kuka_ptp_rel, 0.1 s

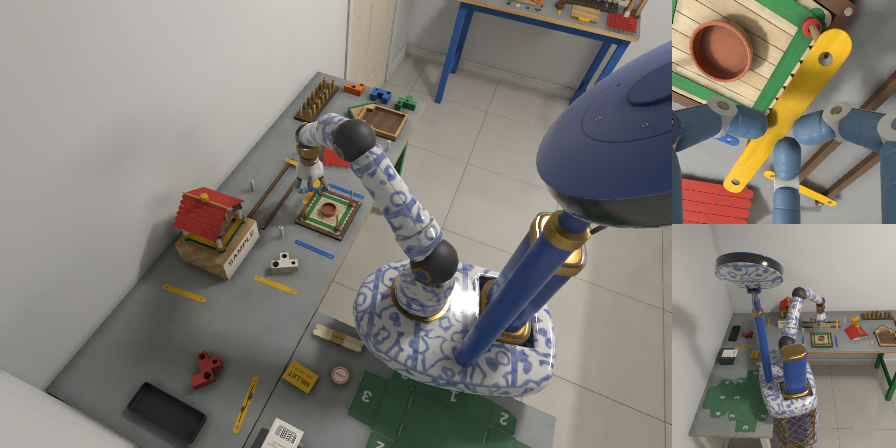R joints 29 46 -19 90 15 45 -39, 446 -360 106, -1 -6 -100, 97 -24 1, 14, tips 0 -20 133, 13 8 131, -7 7 132. Torso joints 583. Base. Camera 212 563 1183, 9 -59 -80, -98 -19 3

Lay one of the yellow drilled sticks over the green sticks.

PTP_REL {A1 0.10, A2 0.30, A3 0.10, A4 -0.11, A5 0.06, A6 -0.20, A7 -0.04}
GRIP(0.0)
